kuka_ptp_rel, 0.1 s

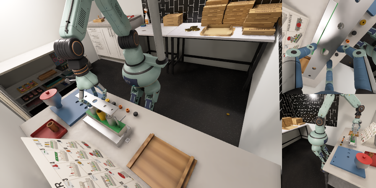R joints -19 17 103 -3 53 -159, 434 152 1010, 0 0 -100, -100 -1 0, 55, tips 0 -43 147, 27 16 146, -26 17 145. Torso joints 271. Base. Camera 633 653 1397, -54 -53 -65, -58 79 -17

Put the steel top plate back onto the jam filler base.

PTP_REL {A1 0.07, A2 0.12, A3 0.28, A4 0.00, A5 -0.41, A6 -0.05}
GRIP(39.2)
